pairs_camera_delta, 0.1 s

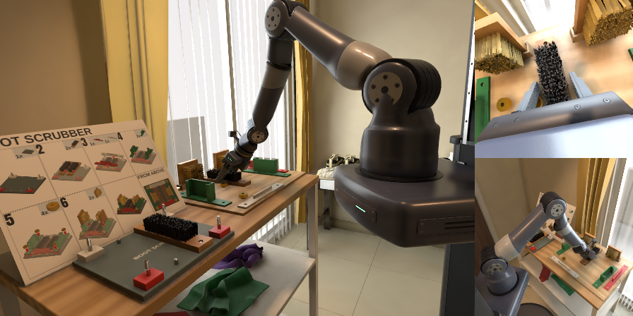R -44 69 1083, -48 72 51, 55 -20 81, 62. Base. Camera 314, -6 -98 -20

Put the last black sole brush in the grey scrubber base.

position x=-5 y=+6 z=+5 rotation rx=+0.5 ry=+0.0 rz=+0.0 | base forward=+0 left=+0 turn_left=+0.0
